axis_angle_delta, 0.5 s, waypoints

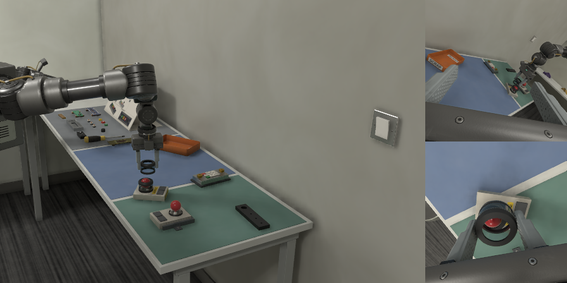R 488 -396 116, 1 1 -100, 81 -59 0, 55. L 570 195 317, 38 -92 -7, -86 -38 35, 110. Base. Camera -680 -1577 826, 75 56 -35, 61 -79 3

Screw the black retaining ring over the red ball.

right position: -7.1 -18.3 0.1; rotation: -0.04 0.00 1.00 12.7; gripper: 5.1
left position: 0.0 0.0 0.0
base: 0.0 0.0 0.0
